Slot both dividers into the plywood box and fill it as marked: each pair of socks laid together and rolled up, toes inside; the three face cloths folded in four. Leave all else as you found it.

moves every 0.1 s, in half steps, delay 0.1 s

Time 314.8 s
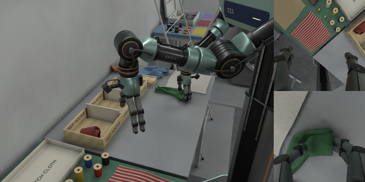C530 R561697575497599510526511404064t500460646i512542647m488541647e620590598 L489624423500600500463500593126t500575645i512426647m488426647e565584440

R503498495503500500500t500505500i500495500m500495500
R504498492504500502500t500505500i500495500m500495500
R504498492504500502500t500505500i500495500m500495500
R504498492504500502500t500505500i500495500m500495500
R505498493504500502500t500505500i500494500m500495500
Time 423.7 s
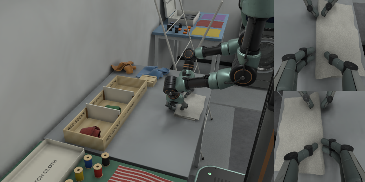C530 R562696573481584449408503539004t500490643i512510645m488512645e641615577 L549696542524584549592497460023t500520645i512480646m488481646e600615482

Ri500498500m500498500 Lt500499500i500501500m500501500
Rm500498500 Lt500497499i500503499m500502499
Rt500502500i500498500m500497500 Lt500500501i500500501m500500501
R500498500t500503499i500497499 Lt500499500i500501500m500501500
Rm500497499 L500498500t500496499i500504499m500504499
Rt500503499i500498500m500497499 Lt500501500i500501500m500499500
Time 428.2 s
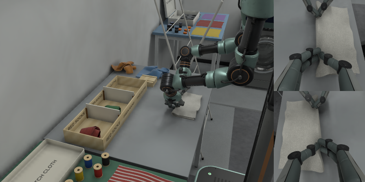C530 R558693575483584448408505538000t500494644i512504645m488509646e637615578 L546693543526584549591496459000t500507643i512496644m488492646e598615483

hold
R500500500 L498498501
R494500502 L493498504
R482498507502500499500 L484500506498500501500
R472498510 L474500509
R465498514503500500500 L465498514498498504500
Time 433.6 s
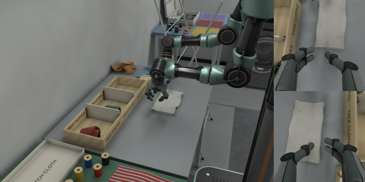C530 R532682584483589457403492522025t500478645i512520647m488521647e616611585 L519676532500590544594515469025t500522646i512479647m488479647e594615479

R521500522500506500500 B503501515
R519498523498506501500 B502501516
R522498523500506500500 B502501517
R525498524500506500500 B503501517
R526498525500508500500 B503501518
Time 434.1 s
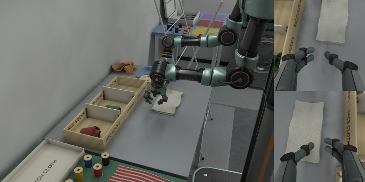C530 R532682585483588456403492522025t500478645i512520647m488521647e617613588 L517675524497590544596515475025t500522646i512479647m488479647e595615476

R527500527500508500500 B503501519
R526498528500508500500 B503502520
R527498530500508500500 B504502521
R527498530500508500500 B504501522
R530500530500508500500 B503501522
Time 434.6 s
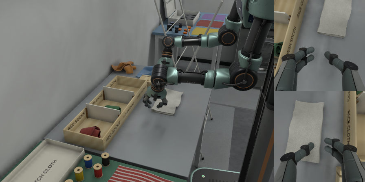C530 R532682585483588456403492522025t500478645i512520647m488521647e618614592 L516676515494590544597515483025t500522646i512479647m488479647e597615473

R531498531500510500500 L503498500 B503502522
R534498532500510500500 B504502523
R531498531500508500500 B504501523
R530498533500510500500 B504502524
R532500536500510500500 B504502524
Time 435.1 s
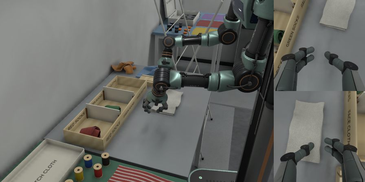C530 R532682585483588457403492522025t500478645i512521647m488521647e619614598 L515676504490590543599515492025t500522646i512479647m488479647e599615469

R534500534500510500500 B504502524
R534498534498510501500 B504501525
R534498534500510503500 B504502525
R534498534500510500500 B504502525
R534498534500510500500 B504502525
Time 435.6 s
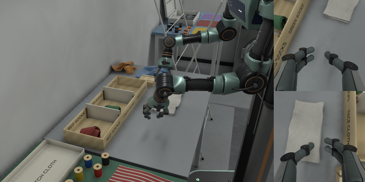C530 R532682585483588456403492522025t500478645i512521647m488521647e619610607 L514675493486590542599515501025t500522646i512479647m488479647e602615466

R532498533500510500500 B504501525
R532500533500510500500 B504502525
R534498534500510500500 B504502524
R534498534500508500500 B503502524
R534498534500508500500 B503501525
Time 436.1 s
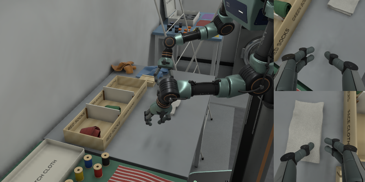C530 R532682585483588456403492522025t500478645i512521647m488521647e617604616 L515676481482590540598515510025t500522646i512479647m488479647e605615463

R532498533500510500500 B504502524
R531498531500510500500 B504502523
R530500533500510500500 B504502524
R530498530501510502500 B504501523
R531498531501508502500 B504501522
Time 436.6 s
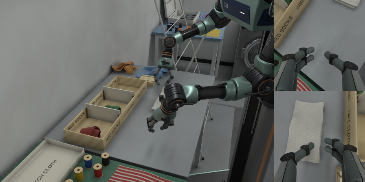C530 R532682585483589457403492522025t500478645i512521647m488521647e613596624 L517676470479590539597515519025t500522646i512479647m488479647e608615460

R530498530500508500500 B503501521
R529498528498508501500 B503502521
R529498528498508501500 B503502521
R526498525500508500500 B503501519
R526498525500508500500 B503501519
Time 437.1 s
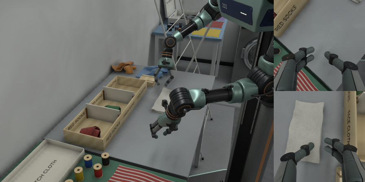C530 R532682585483588456403492522025t500478645i512521647m488521647e608589629 L520675462476590537595515526025t500522646i512479647m488479647e610615458

R526498525500508500500 B503501518
R523498525500506500500 B503501518
R522498523500506500500 B503501517
R522498521500506500500 B503501515
R521498519500506500500 B502501514
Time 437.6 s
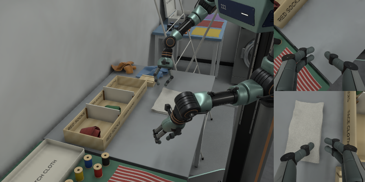C530 R532682585483588456403492522025t500478645i512521647m488521647e600581633 L522675455474590535594515532025t500522646i512479647m488479647e613615457

R518498516500506500500 B502501513
R518498516 B502501512
R517498514500504500500 B502501511
R514500514500504500500 B501501510
R513498513500504500500 B501501509
